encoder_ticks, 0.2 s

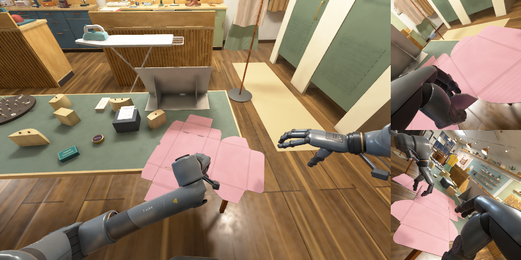R joints -19 79 17 115 125 -55 -58, 465 -333 184, 17 29 -94, 47 82 34, 96, tips 17 -13 122, 29 106 123, 6 107 125, -18 107 121. L joints 16 26 -57 120 0 -80 50, 444 -8 49, 0 1 -100, -95 31 1, 31, tips 17 -23 124, 26 -70 125, 6 -70 124, -15 -71 121. Torso joints 670. Base. Head 3 46. Camera 131 4 626, 70 3 -72, 5 -100 0
1831,2944,2239,3361,3474,1426,1389,96,17,-13,122,29,106,123,6,107,125,-18,107,121,2229,2347,1396,3419,2044,1132,2615,31,17,-23,124,26,-70,125,6,-70,124,-15,-71,121,670,0,0,2048,2080,2568

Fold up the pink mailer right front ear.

1831,2944,2239,3361,3474,1426,1389,96,16,-12,122,29,106,124,6,108,125,-18,107,121,2241,2342,1409,3444,2058,1097,2607,31,17,-23,124,26,-70,125,6,-71,124,-15,-71,121,670,0,0,2048,2080,2568
